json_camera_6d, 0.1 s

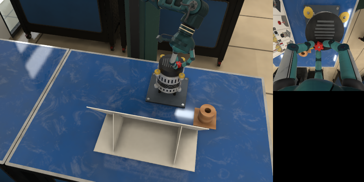R 182 -119 1080, 1 62 78, 66 -59 46, 27, tips 0 -22 152, 21 12 152, -18 10 152. Base. Camera 981, -1 -63 -78
{"arm": {"position": [0.182, -0.119, 1.080], "rotation": [-0.748, -0.514, 0.420, 0.663, -0.590, 0.460], "gripper": 0.027, "thumb": [0.000, -0.022, 0.152], "index": [0.021, 0.012, 0.152], "middle": [-0.018, 0.010, 0.152]}, "base": [0.000, 0.000, 0.000]}

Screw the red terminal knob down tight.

{"arm": {"position": [0.180, -0.119, 1.081], "rotation": [-0.972, -0.178, 0.153, 0.235, -0.761, 0.604], "gripper": 0.026, "thumb": [0.000, -0.022, 0.152], "index": [0.020, 0.012, 0.152], "middle": [-0.017, 0.009, 0.151]}, "base": [0.000, 0.000, 0.000]}
